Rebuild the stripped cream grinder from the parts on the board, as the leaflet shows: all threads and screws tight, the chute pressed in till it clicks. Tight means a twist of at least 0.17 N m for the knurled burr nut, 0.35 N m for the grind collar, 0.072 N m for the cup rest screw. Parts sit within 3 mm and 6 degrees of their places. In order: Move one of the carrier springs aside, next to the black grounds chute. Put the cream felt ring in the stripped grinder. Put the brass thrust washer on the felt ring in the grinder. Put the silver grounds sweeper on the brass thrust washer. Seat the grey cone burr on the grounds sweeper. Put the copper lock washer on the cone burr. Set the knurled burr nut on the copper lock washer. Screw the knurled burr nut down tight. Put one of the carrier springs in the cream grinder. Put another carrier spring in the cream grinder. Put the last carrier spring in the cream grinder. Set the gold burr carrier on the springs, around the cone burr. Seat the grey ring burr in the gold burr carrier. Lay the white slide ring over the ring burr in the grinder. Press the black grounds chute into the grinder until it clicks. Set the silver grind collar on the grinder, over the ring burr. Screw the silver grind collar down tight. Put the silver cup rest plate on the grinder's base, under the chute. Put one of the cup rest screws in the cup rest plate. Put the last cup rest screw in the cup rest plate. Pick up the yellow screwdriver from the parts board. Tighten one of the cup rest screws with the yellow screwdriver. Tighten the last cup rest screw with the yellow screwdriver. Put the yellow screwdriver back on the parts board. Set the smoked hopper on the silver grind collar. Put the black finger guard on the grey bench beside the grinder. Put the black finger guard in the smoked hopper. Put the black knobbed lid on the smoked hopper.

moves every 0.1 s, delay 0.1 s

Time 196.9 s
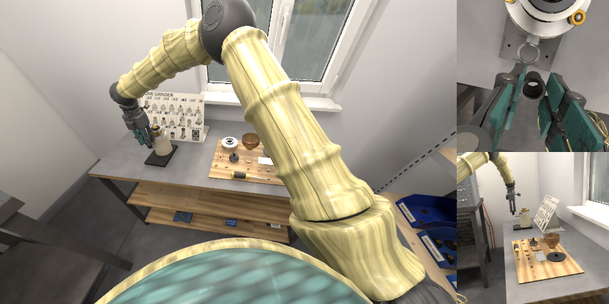C545 R400623391502600500598498481026e500514346

R501506515
R502503508
hold
R500499501
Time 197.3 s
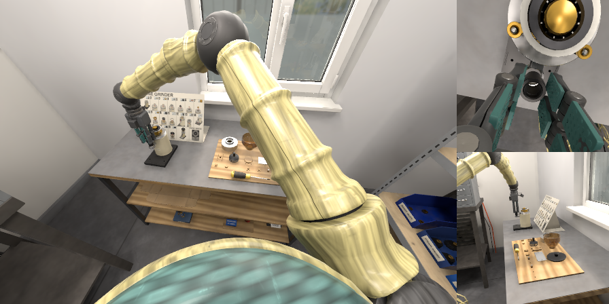C545 R399625397501600500598499481026e498519348

hold
R500500500
R500503500
R500505500
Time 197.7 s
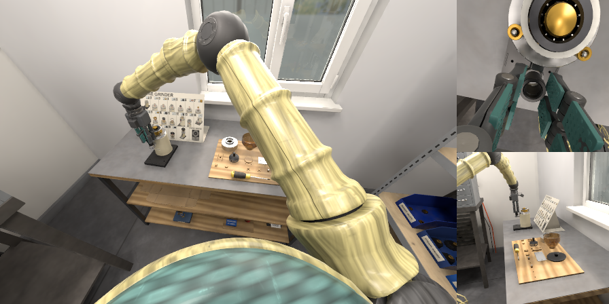C545 R399625397501600500598499481026e498519348

R500507500
R500508500e503505503
R500510499
R500512500
